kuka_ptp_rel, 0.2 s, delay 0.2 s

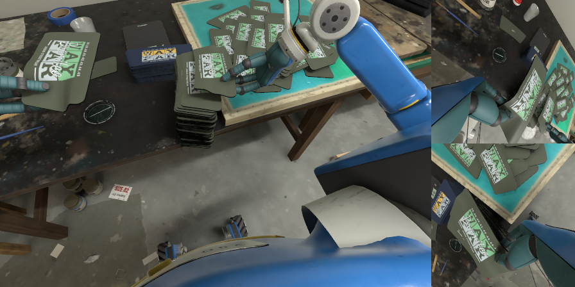R joints 16 60 1 128 97 -84 142, 449 -167 194, 16 97 -21, 8 -22 -97, 0, tips 15 39 124, 21 52 125, 4 53 124. L joints 38 106 -24 133 132 -50 115, 420 154 295, 1 -97 -24, -39 -23 89, 0, tips 16 -39 124, 22 -51 126, 5 -53 125. Torso joints 486. Base. Head -19 59. Camera 116 -22 520, 48 -17 -86, -33 -94 0

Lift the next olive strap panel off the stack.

R: PTP_REL {A1 -0.42, A2 1.78, A3 6.13, A4 -0.39, A5 3.96, A6 -2.35, A7 -4.40}
L: PTP_REL {A1 0.06, A2 0.01, A3 0.04, A4 0.03, A5 0.01, A6 -0.04, A7 0.08}
